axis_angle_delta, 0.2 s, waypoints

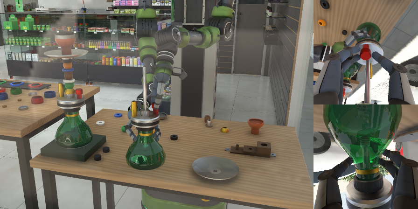R 632 -39 801, 76 45 -46, -51 86 0, 61, tips 0 -37 145, 12 46 147, -12 36 146. L 614 2 929, 4 -19 -98, 95 31 -2, 26, tips 0 23 145, 12 -21 146, -12 -20 147. Base. Camera 1652 321 1277, -91 -28 -31, -29 96 0

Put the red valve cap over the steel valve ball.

right position: -0.1 0.0 -0.1; rotation: -0.53 0.12 -0.84 0.2; gripper: 4.6; thumb: 0.0 3.3 -1.1; index: 0.0 -2.6 -0.3; middle: 0.0 -2.7 -0.7
left position: 0.1 -0.1 -0.1; rotation: 0.03 -0.03 1.00 29.0; gripper: 2.7; thumb: 0.0 0.0 0.0; index: 0.0 -0.1 0.0; middle: 0.0 -0.3 0.0
base: 0.0 0.0 0.0
